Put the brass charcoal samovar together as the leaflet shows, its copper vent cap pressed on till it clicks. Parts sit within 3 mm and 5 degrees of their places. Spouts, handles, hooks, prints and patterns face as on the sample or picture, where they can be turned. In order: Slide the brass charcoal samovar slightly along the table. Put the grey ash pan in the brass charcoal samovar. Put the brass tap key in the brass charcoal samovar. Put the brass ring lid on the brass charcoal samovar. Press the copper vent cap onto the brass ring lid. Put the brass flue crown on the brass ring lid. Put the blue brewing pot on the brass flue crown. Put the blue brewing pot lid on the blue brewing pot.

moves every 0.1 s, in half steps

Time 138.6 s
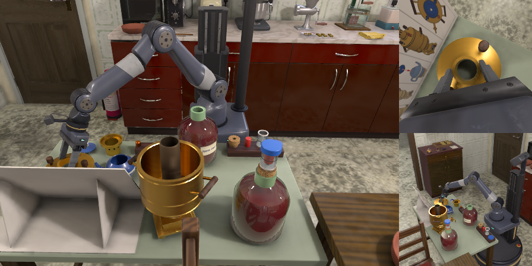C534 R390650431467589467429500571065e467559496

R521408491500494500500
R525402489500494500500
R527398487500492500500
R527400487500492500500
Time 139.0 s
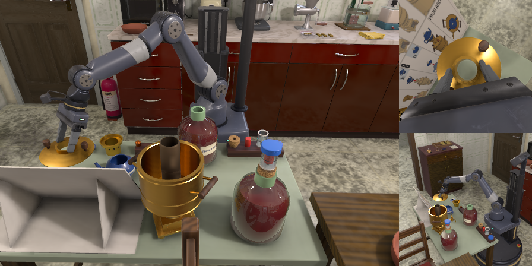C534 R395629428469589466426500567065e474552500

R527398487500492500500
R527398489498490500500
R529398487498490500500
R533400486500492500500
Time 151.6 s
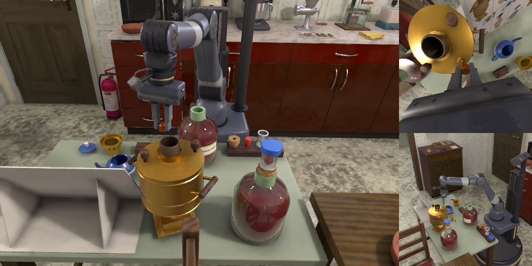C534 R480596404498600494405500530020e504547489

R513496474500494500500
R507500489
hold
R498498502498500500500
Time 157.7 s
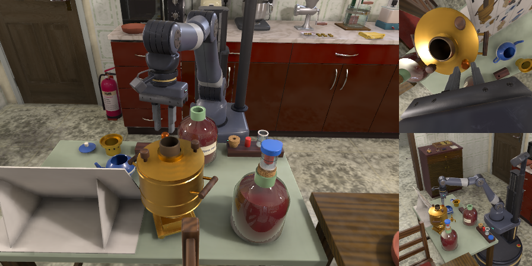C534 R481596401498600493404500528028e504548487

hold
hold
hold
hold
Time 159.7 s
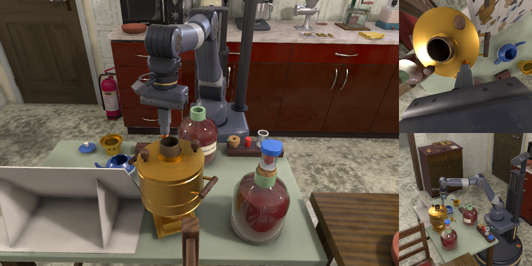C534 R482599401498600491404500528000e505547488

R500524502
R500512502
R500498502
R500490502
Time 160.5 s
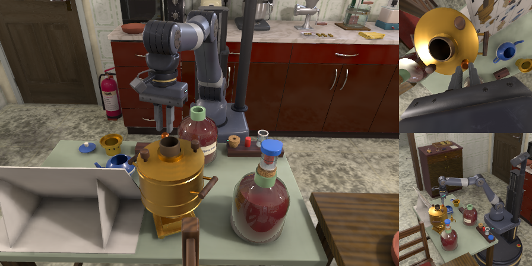C534 R481596401498600493404500528022e504548487

hold
hold
hold
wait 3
R500510500
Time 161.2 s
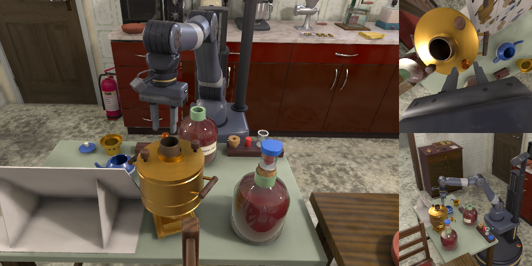C534 R481596401498600493404500528038e504548487

R500522498
R500526498
R500524498
R500514500
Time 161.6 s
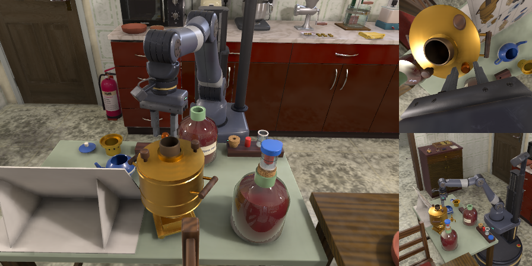C534 R481601401498600493404500528038e504548486

hold
hold
R500498502500500500462
hold
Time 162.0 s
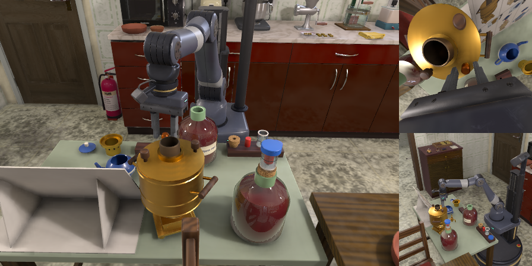C534 R482602401498600493404500528035e504548487

hold
hold
hold
hold
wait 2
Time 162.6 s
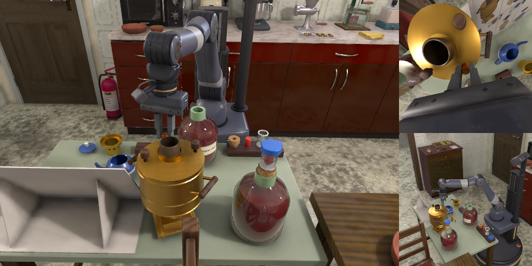C534 R482602401498600494404500528020e504548486

R498496500
R498492500
R500488502
R500488502
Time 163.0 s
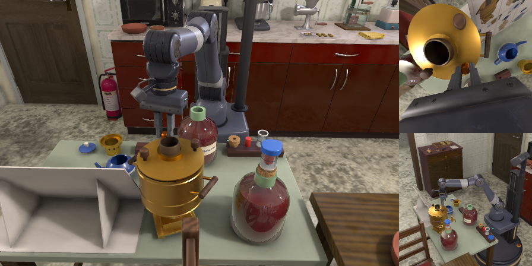C534 R481601401498600494404500528020e504549486

hold
R500496502
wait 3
R500502502
R498504502
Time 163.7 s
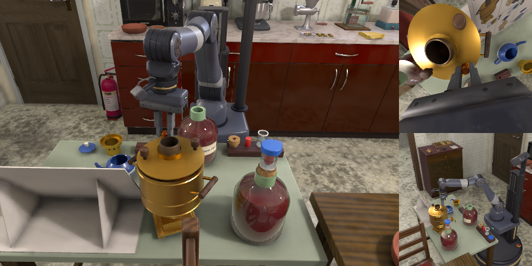C534 R481601401498600494404500528020e504548486

R498506500
R498508500498500500516
hold
R500500504500500500500
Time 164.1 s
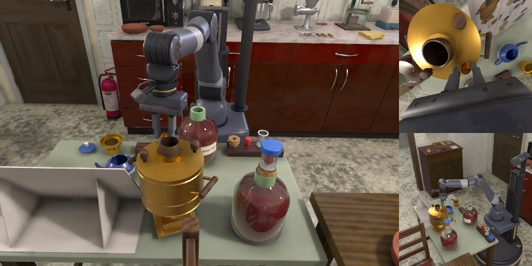C534 R481602401498600493404500528034e504548486

hold
hold
hold
R500486502
R498472504
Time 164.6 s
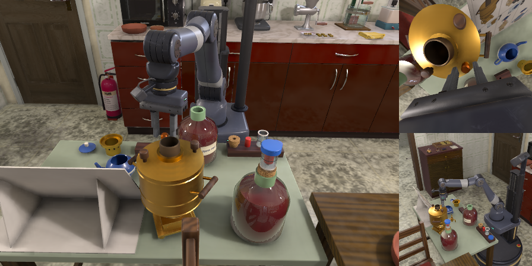C534 R481600401498600493404500528036e504548486

R493468523498502500500
R485474546494506501500
R478492569492510503500
R470514584491512505500
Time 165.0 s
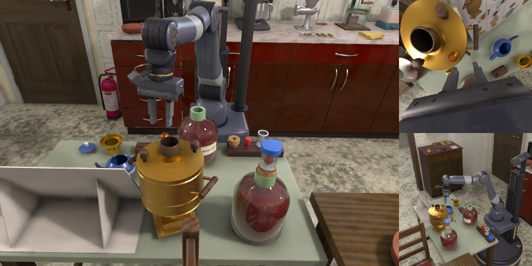C534 R477597412496599489406500533036e505542496

R459532583491512505500
R453540578490512503540
R446546571490514503540
R441548567491514505540
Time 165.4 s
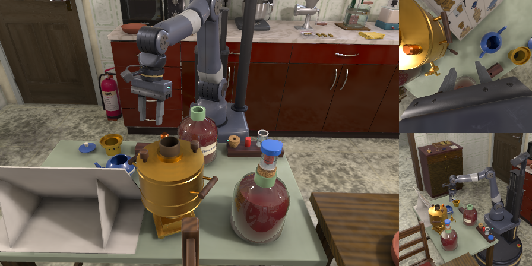C534 R466607428492598482409501542052e507536513

R439552562491512507540
R437552560491512507540
R436552558491514505538
R434554556491514505500
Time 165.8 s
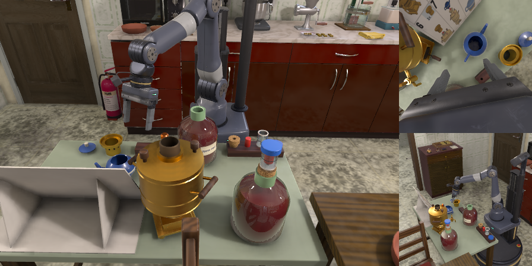C534 R451619441486596475414501551088e507535520

R434556554493512507500
R434554554493512507500
R436554554493514507500
R436554554493514507500
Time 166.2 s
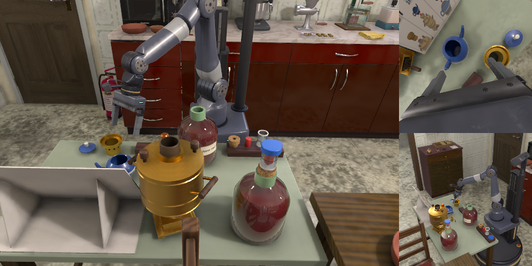C534 R436631453479593471420500559103e503535521

R434554556493512507500
R436552554493512507500
R440550551493512509500
R449542544493510507500
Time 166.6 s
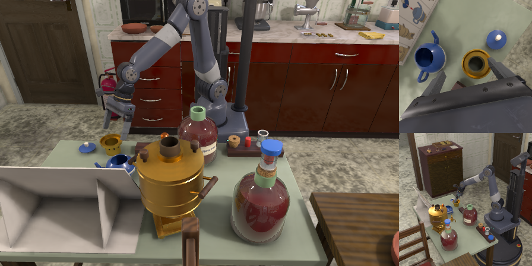C534 R423642464472590468425500566103e496537520

R462530533495508505500
R476520519498506504500
R491508509
hold
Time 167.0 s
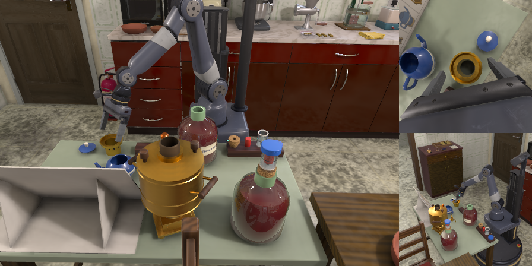C534 R418646467469589467427500569103e491538520

R500498500
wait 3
R502500498
hold
hold
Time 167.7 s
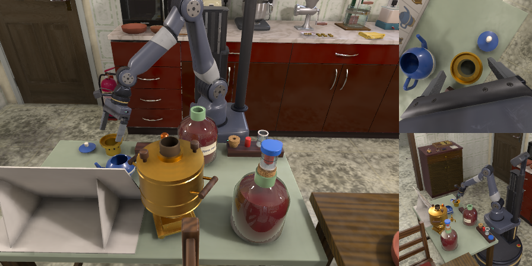C534 R418646467469589467427500569103e491538520

hold
R502508498
R502520496
R498532496
R496538496
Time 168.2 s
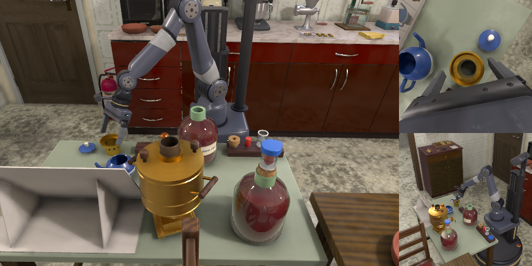C534 R418650466469589467427500569103e489539518

R498534496
R500524496
R500510498
hold
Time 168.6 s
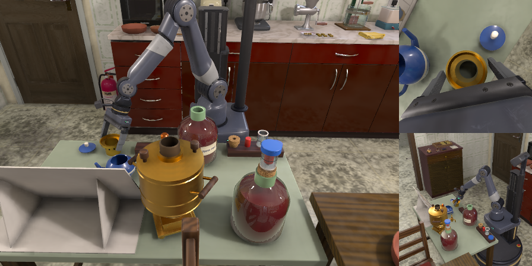C534 R417656466469589467427500569103e485541515

hold
R500498500500500500460
R500498500500500500460
R500500502500500500460
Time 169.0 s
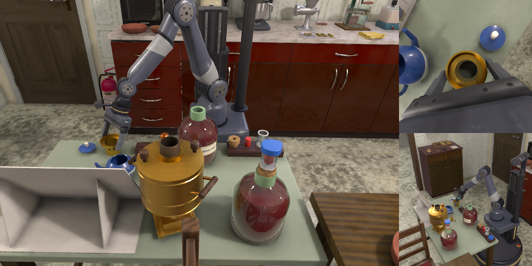C534 R417656466469589467427500569089e485541515

R500500502500500500460
R500500500500500500490
R500500500500500500490
R500500500500500500490
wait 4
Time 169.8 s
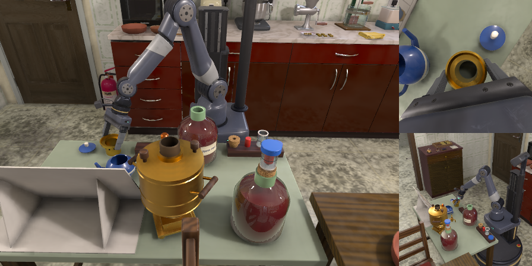C534 R417656466469589467427500569086e485541515

R502486500
R504472496
R514454482500498500500
R526440467500494500500
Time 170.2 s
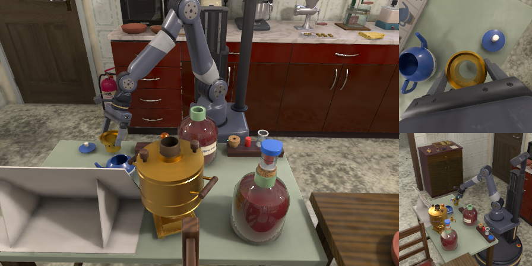C534 R420649463469589467427500568086e489540517

R539432455500492500500
R544430447498492500500
R548430442498490500500
R548430442500490500500
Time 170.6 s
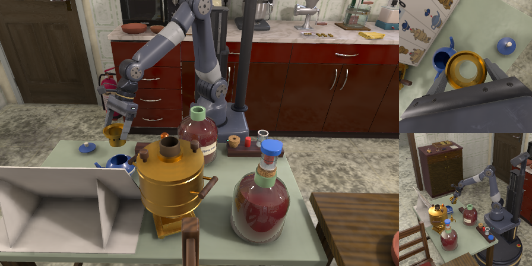C534 R429633451471589465422500563086e499536520

R548428442500490500500
R547428440500490500500
R547430440500492498500
R548428442498492498500
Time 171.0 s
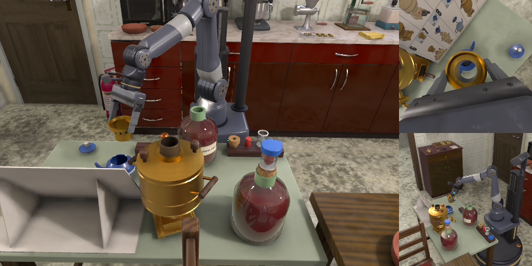C534 R440618438474589463418500557086e505535521

R548428442498490500500
R546430442500490500500
R547428440500490500500
R547428440500490500500
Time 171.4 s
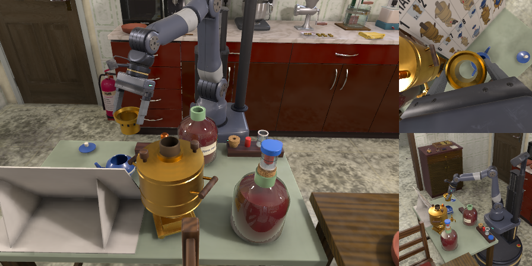C534 R451602425477589462414499551086e508535520

R547430440498490500500
R549432440498490500500
R551436440500490500500
R553438435500490498500
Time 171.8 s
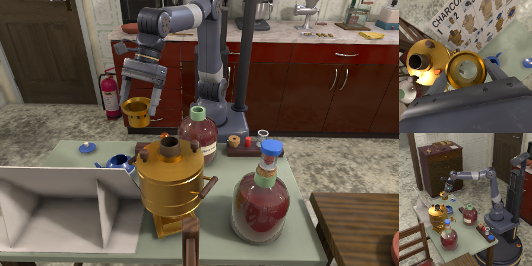C534 R463587412480589460410499544086e508536515

R553444433500490498500
R554450431498490500500
R560464427498490500500
R562482424500490500500
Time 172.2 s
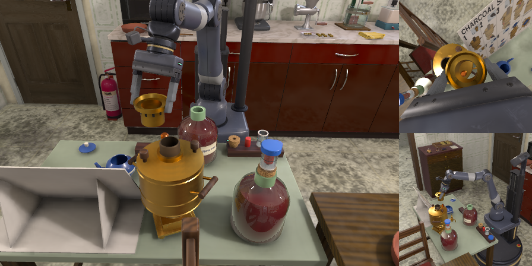C534 R476578396483589459407500538086e508539503

R558496429500490500500
R549506440498492500500
R534512460498494500500
R520514478
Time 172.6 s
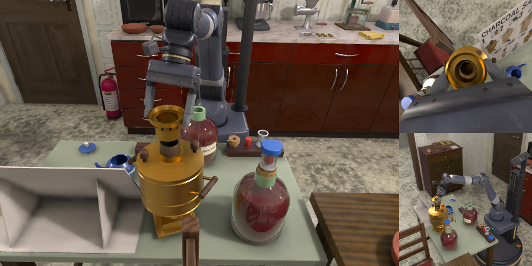C534 R485580385485589458406499533086e509544492

R507508491
hold
hold
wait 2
R498496504
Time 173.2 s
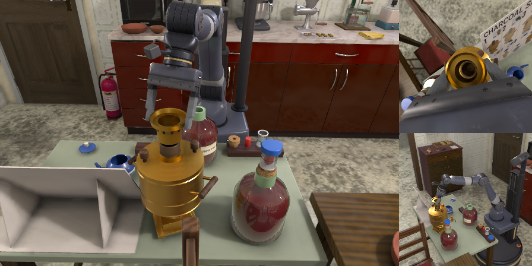C534 R486581384485589457405500532086e510545491

R496496504
hold
hold
hold
R500506502498498500500
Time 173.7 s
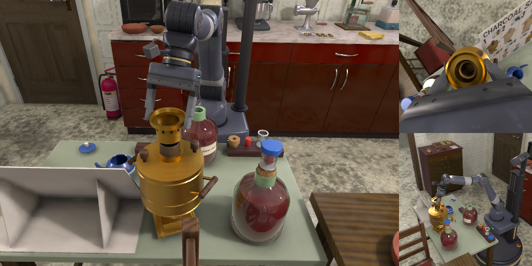C534 R486581384485589457405500533086e509545491

R500516500
R500524500
R500528500
R500528502
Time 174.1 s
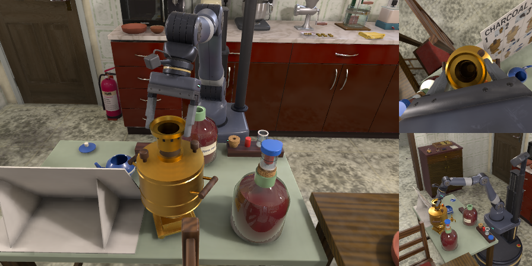C534 R486587384485589457405500532086e510544492

R500522502
R500516502
R500512502
hold
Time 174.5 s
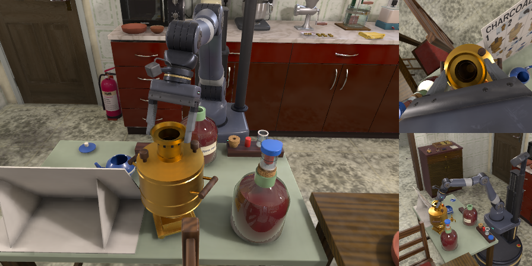C534 R486591384485589457405500532086e510544493

R498500502
hold
hold
R500500502500500500517
